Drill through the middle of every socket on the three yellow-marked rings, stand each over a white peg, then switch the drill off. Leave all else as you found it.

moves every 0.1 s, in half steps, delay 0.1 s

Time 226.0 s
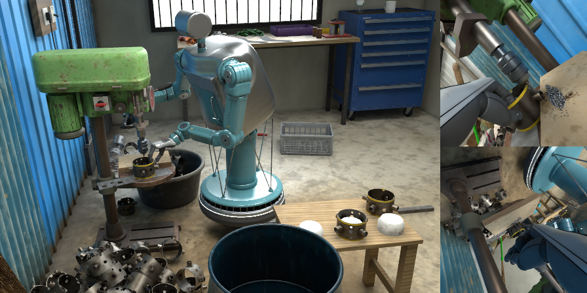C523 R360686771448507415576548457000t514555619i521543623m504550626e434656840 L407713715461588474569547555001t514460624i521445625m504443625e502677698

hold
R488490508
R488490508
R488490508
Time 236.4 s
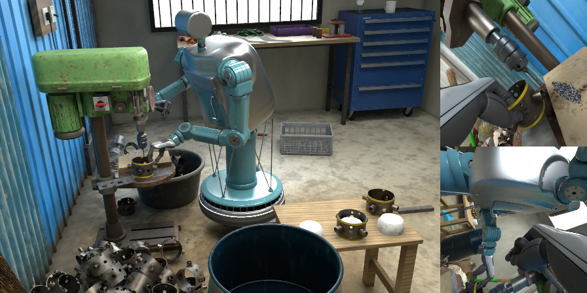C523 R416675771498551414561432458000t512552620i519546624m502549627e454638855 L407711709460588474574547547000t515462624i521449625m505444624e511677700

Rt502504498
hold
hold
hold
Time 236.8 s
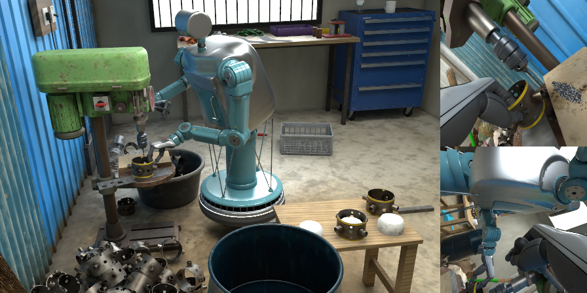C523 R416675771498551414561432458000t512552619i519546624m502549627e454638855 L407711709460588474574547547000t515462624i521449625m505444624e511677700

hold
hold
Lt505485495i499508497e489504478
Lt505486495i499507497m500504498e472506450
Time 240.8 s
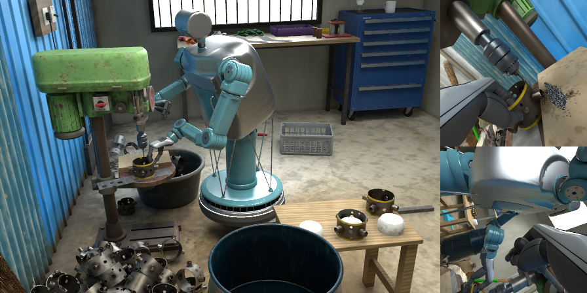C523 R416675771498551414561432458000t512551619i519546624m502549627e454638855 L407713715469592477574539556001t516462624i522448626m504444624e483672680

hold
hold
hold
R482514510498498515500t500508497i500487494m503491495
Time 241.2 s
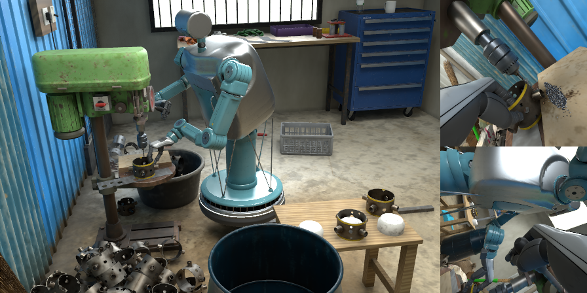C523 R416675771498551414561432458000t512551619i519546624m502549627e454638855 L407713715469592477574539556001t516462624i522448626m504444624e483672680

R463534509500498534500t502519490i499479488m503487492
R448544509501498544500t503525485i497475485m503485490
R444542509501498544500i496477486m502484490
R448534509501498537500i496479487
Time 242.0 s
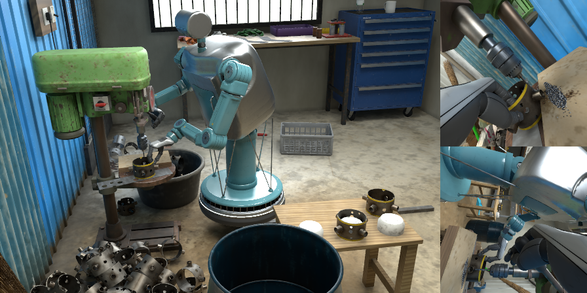C523 R401686771477545414584465459000t513554619i521543623m503549626e448646850 L407713715469592477574539556001t516462624i522448626m504444624e483672680

hold
R486506508501498502500
R486506508
R486506508498496501500 Lt503487495i499507497m501502499
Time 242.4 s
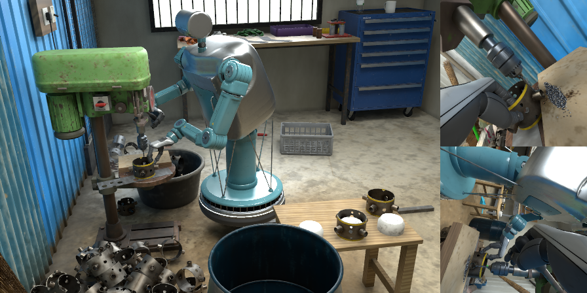C523 R401687771474545415585468457000t513554619i521543623m503549626e449646850 L407713715469592477573539556001t516462624i522448626m504444624e483672680

Ri496479487
R485504507498496501500
L500498500
R486504508
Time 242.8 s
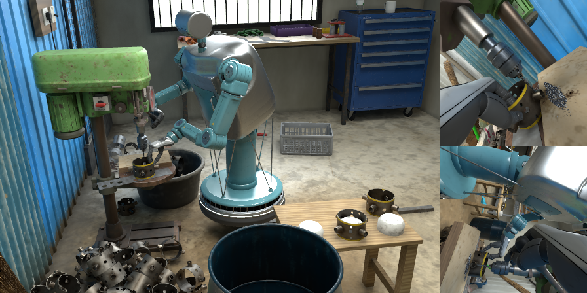C523 R400687771474545415585468457000t513554619i521543623m503549626e449646850 L407713715469592476573539556001t516462624i522448626m505444624e483672680

R486504508499496502500
hold
R485504507
hold
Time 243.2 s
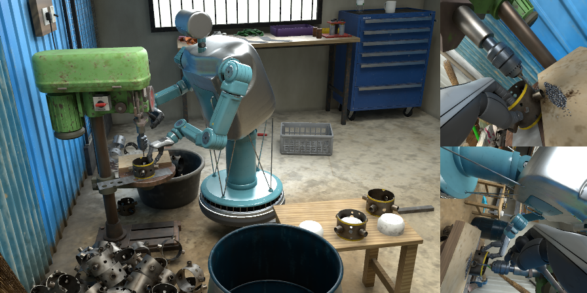C523 R400687771473545415585470457000t514555619i521543623m503549626e449647850 L407713715469592476573539556001t516462624i522448626m505444624e483672680

R486504508498494501500
hold
R486504508498496501500
hold
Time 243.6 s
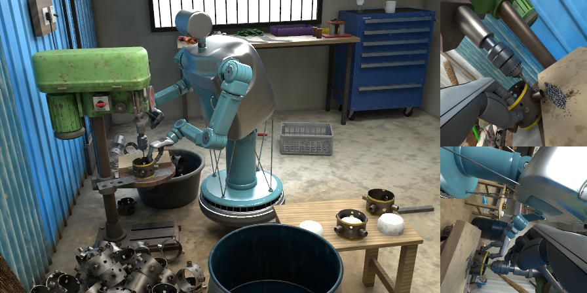C523 R400687771473545415585470457000t514555619i521543623m503549626e449647850 L407713715469592476573539556001t516462624i522448626m505444624e483672680

R486504508498496501500
hold
R485504507499494502500
hold
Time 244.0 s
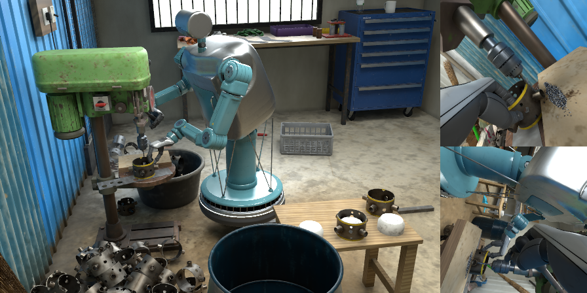C523 R399687771472545415585470457000t514555619i521543623m503549626e449647850 L407713715469592476573539556001t516462624i522448626m505444624e483672680

hold
R486504508498496501500
hold
hold
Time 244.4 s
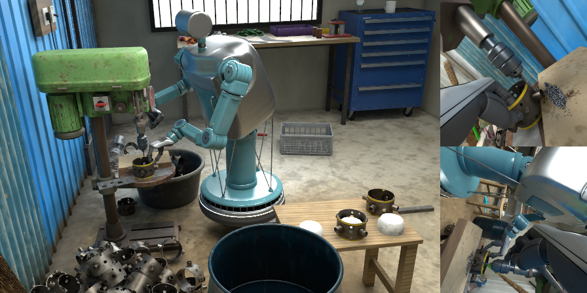C523 R399687771472544415586472457000t514555619i521543623m503549626e449647849 L407713715469592476573539556001t516461624i522448626m505444624e483672680

hold
R486504508
R486504508499496502500
hold
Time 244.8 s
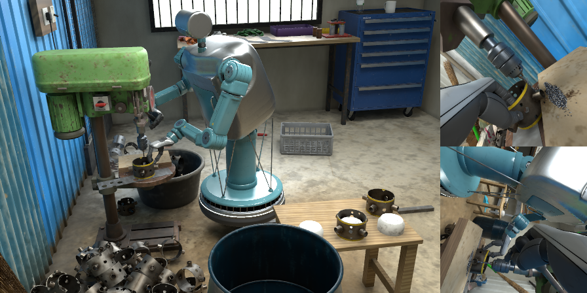C523 R398688771472544415586472457000t514555619i521543623m503549626e448647849 L407713715469592476573539556001t516461624i522448626m505443624e483672680

R493500506
hold
R498498507
R498498507500496500500
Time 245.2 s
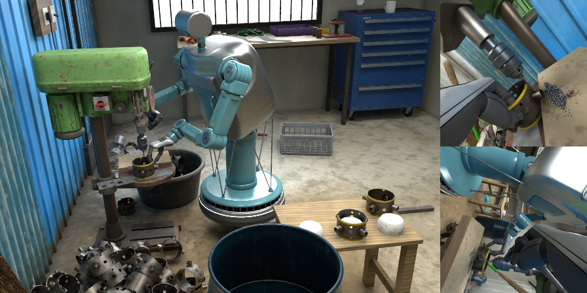C523 R397688771471543415586473457000t513555619i521543623m503549626e447648849 L407713715469592476573539556001t516461624i522448626m505444624e483672680

Lm500504499
R498498507
hold
R498498507498498501500
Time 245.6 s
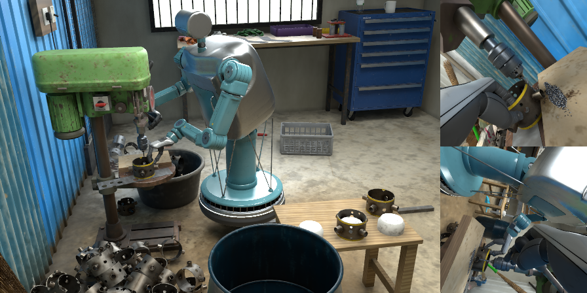C523 R396689771472543415587474458000t513555619i521543623m503549626e447648849 L407713715469592476573539556000t516461624i522448626m505444625e483672680

hold
R496498507500496500500
hold
R498498507500498500500
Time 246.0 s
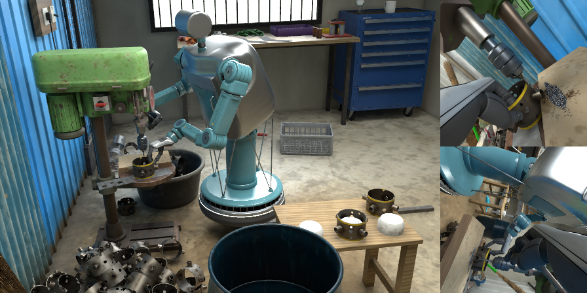C523 R396689771471543414587474458000t513555619i521543623m503549626e446648849 L407713715469592476573539556000t516461624i522448626m505444625e483672680

R498498507
R498498507500498500500
hold
hold
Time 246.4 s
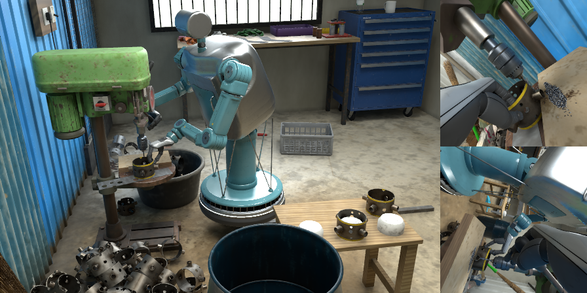C523 R396689771471542414587475458000t513555619i521543623m503549626e446648849 L407713715469592476573539556000t516461624i521448626m505444625e483672680

hold
R469506507501498518500
R438514508502498541500
R419512508501498552500
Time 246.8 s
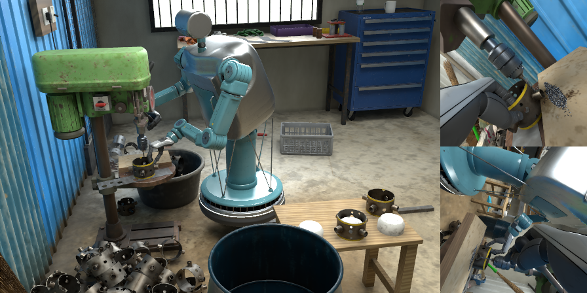C523 R393689771469541414588480458000t513555619i521543623m503549626e446649848 L407713715469592476573539556000t516461624i522448626m505444625e483672680

R415504509500498554500
R412494508500498556500 Lt502489497m500504498
R412486508502498556500
R419480510503500551500e470512484
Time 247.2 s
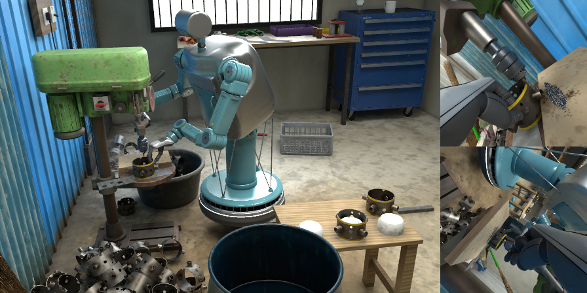C523 R376691771455526414589516458000t513555619i521543623m503549626e439653844 L407713715469592476573539556000t516462624i521448626m505444625e483672680

R431476508503500545500
R450478509502500535500
R469482509503498522500
R484488509502498512500
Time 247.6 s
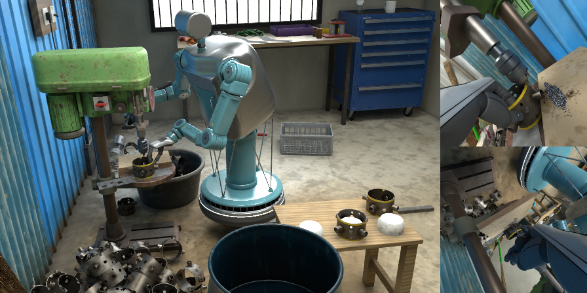C523 R361687771449510415579544458000t513555619i521543623m503549626e433656840 L407713715469592476574539556001t516462624i521448626m505444624e483672680

R488490508
R488490508
hold
R488490508503498503500
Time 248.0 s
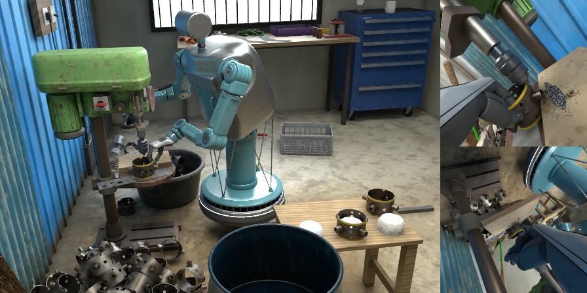C523 R360686771448507415577548458000t514555619i521543623m503549626e434656840 L407713715469592476573539555000t516462624i521448626m505444624e483672680

hold
R488490508
hold
R488490508
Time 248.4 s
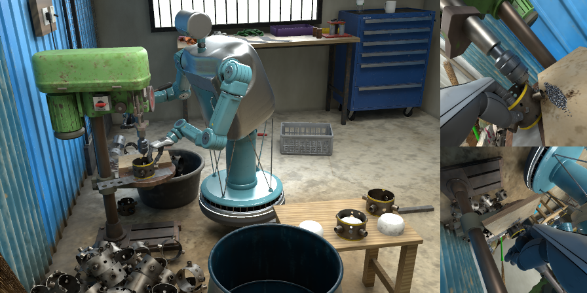C523 R360686771448507415576549457000t514555619i521543623m503549626e434656840 L407713715469592476573539555000t516462624i521448626m505444624e483672680

R488490508
R488490508503496503500
R488490508
R488490508
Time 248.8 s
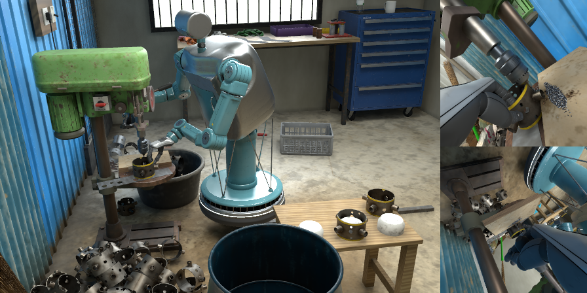C523 R360686771448507415576549457000t514555619i521543623m503549626e434656840 L407713715469592476573539555000t516462624i521448626m505444624e483672680

R488490508
R488490508
R488490508503496503500
R488490508
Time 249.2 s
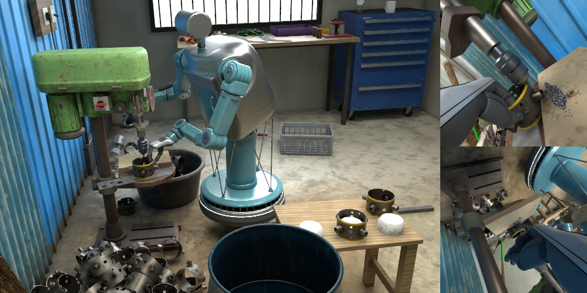C523 R359686771448506415576550457000t514555619i521543623m503549626e434657840 L407713715469592476573539555000t516462624i521448626m505444624e483672680

R488490508
R488490508 Lt503488496m500504497
R488490508
R486488508503496503500
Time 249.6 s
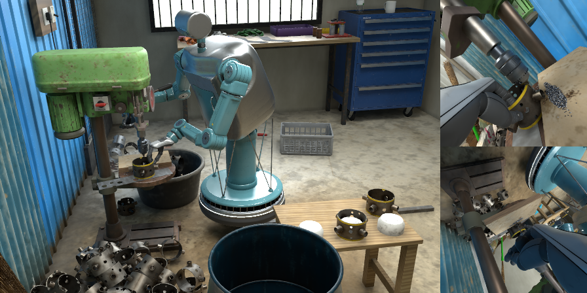C523 R359685771448506415575550457000t514555619i521543623m503549626e434657840 L407713715469592476573539555000t516462624i521448626m505444624e483672680

hold
hold
hold
R488488508503496503500
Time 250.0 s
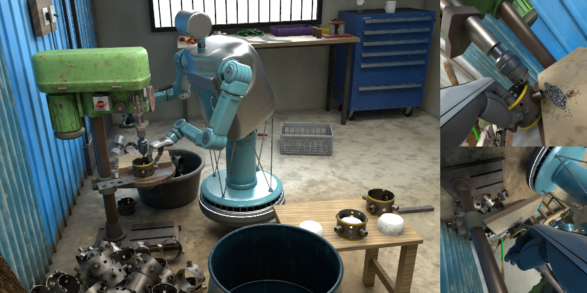C523 R359685772448506415575551457000t514555619i521543623m503549626e434657839 L407713715469592477574539556001t516461624i521448626m505444624e483672680

hold
R486488508
hold
hold
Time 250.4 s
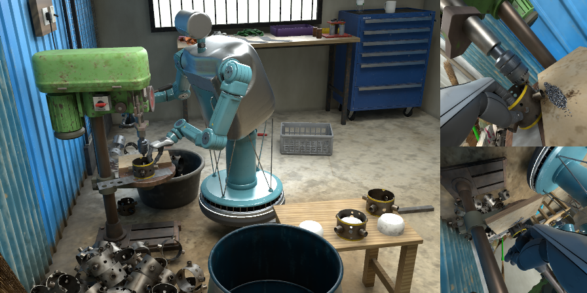C523 R358685772447505415574552457000t514555619i521543623m503549626e433657839 L407713715469592477574539556001t516461624i521448626m505444624e483672680

R488488508503496503500
hold
R488488508
R486488508
